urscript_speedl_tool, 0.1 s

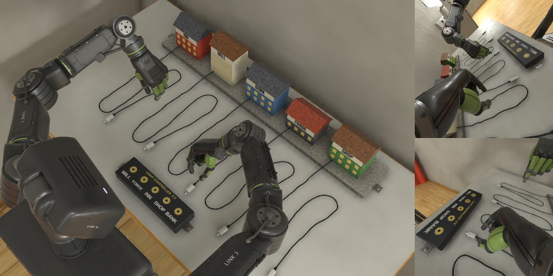R -43 1277 748, -26 90 -34, -78 1 63, 11, tips 15 28 124, 15 65 126, 6 44 75, -10 40 66, -21 39 60. L -176 1195 972, 2 100 2, -71 0 70, 10, tips 15 -29 124, 15 -65 126, 6 -43 74, -10 -40 66, -22 -39 60. Base. Camera 1337, -1 83 56, 100 1 0

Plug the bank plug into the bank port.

speedl(in_tool([0.011, 0.008, 0.109, -0.03, 0.01, 0.08]), a=5) # right
rq_move(226) # right
set_thumb([0.000, 0.000, 0.000]) # right
set_index([0.000, 0.000, 0.000]) # right
set_middle([0.000, 0.000, 0.000]) # right
set_ring([0.000, 0.000, 0.000]) # right
set_little([0.000, 0.000, 0.000]) # right
speedl(in_tool([0.000, 0.000, 0.000, 0.00, 0.00, 0.00]), a=5) # left
rq_move(227) # left
set_thumb([0.000, 0.000, 0.000]) # left
set_index([0.000, 0.000, 0.000]) # left
set_middle([0.000, 0.000, 0.000]) # left
set_ring([0.000, 0.000, 0.000]) # left
set_little([0.000, 0.000, 0.000]) # left
set_base([0.000, 0.000, 0.00])
